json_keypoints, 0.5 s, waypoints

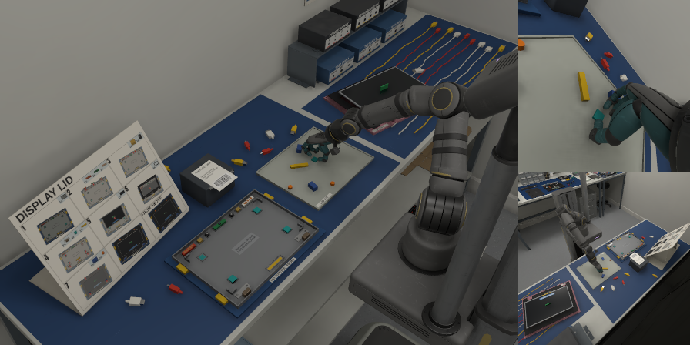R 516 -133 12, 0 0 -100, 100 7 0, 13, tips 14 21 91, 14 58 92, 6 36 62. Base. Camera -199 975 1169, 48 -56 -68, -76 -65 0
{"arm": {"points": [515.9, -133.5, 132.3, 499.6, -134.7, 12.3, 532.5, -132.2, 12.3], "thumb": [14.2, 21.5, 90.9], "index": [14.5, 57.7, 91.6], "middle": [5.7, 36.4, 61.8]}, "base": [0.0, 0.0, 0.000]}

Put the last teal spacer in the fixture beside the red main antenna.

{"arm": {"points": [515.4, -132.4, 126.5, 502.8, -133.7, 6.5, 528.6, -131.8, 6.6], "thumb": [14.2, 26.5, 90.9], "index": [14.5, 52.7, 91.6], "middle": [5.7, 36.3, 61.2]}, "base": [0.0, 0.1, 0.000]}
